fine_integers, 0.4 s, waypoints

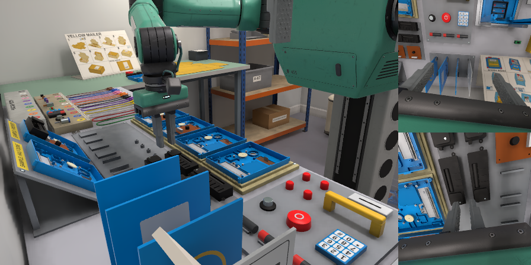R 550 -43 52, -1 -1 -100, 99 12 -1, 18. L 545 366 293, 0 0 -100, 0 100 0, 110. Camera 755 533 307, -42 -83 -37, -88 47 -5
55029,-4282,5199,20883,23463,-137,1767,54525,36586,29286,7,-31400,-5,11000

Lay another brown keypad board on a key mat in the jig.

63220,4918,4596,20969,23359,-26,1767,54537,36622,29246,9,-31405,-7,11000
